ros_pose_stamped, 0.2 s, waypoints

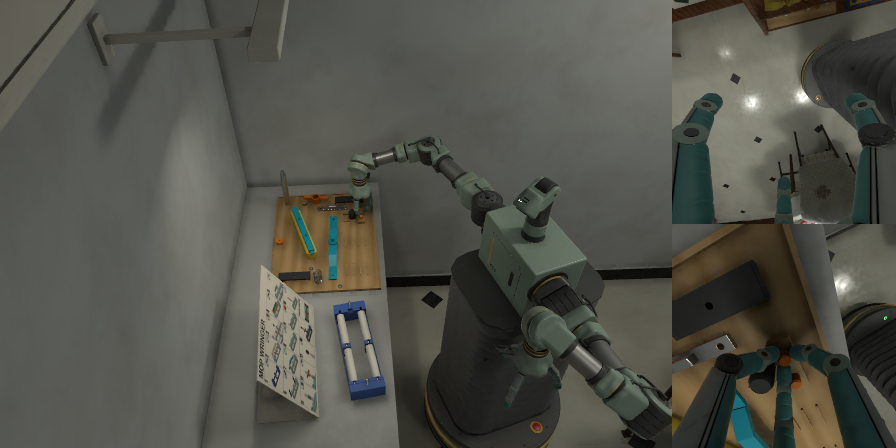R 328 -678 37, 0 1 -100, -34 94 1, 14, tips 0 -15 147, 14 8 148, -13 7 147. L 253 359 330, 0 0 -100, 0 -100 0, 142, tips 0 82 147, 71 -41 147, -71 -41 147. Base. Camera 858 898 1624, -18 -68 -71, -95 31 -6
right_pose: {position: {x: 0.3283, y: -0.6781, z: 0.0371}, orientation: {x: -0.172, y: 0.985, z: 0.003, w: 0.000}}
right_gripper: {position: 0.0144}
right_thumb: {thumb_x: 0.0000, thumb_y: -0.0146, thumb_z: 0.1468}
right_index: {index_x: 0.0140, index_y: 0.0081, index_z: 0.1478}
right_middle: {middle_x: -0.0129, middle_y: 0.0074, middle_z: 0.1469}
left_pose: {position: {x: 0.2530, y: 0.3588, z: 0.3295}, orientation: {x: 1.000, y: 0.000, z: -0.001, w: 0.000}}
left_gripper: {position: 0.1421}
left_thumb: {thumb_x: 0.0000, thumb_y: 0.0820, thumb_z: 0.1466}
left_index: {index_x: 0.0711, index_y: -0.0410, index_z: 0.1465}
left_middle: {middle_x: -0.0711, middle_y: -0.0410, middle_z: 0.1465}
base: {forward: 0.0000, left: 0.0000, turn_left: 0.000}

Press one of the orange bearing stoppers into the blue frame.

right_pose: {position: {x: 0.3277, y: -0.6787, z: 0.0438}, orientation: {x: -0.172, y: 0.985, z: 0.003, w: 0.000}}
right_gripper: {position: 0.0000}
right_thumb: {thumb_x: 0.0000, thumb_y: -0.0067, thumb_z: 0.1417}
right_index: {index_x: 0.0021, index_y: 0.0015, index_z: 0.1397}
right_middle: {middle_x: -0.0030, middle_y: 0.0020, middle_z: 0.1402}
left_pose: {position: {x: 0.2532, y: 0.3581, z: 0.3297}, orientation: {x: 1.000, y: 0.000, z: 0.000, w: 0.000}}
